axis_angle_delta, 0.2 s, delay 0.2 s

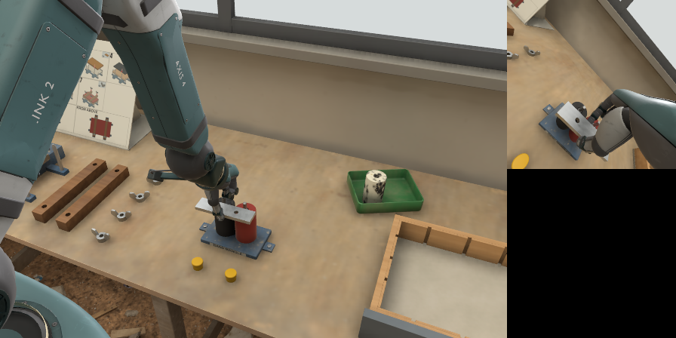R 545 18 129, 0 -5 -100, 100 8 0, 16, tips 15 24 124, 16 66 125, 7 44 63. Camera -24 -341 737, 71 36 -61, 44 -90 -2

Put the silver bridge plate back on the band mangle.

position: 4.0 0.1 0.6; rotation: -0.29 -0.90 -0.32 0.1; gripper: 0.1; thumb: 0.1 1.4 -0.4; index: 0.2 -1.4 -0.4; middle: 0.0 0.0 0.0
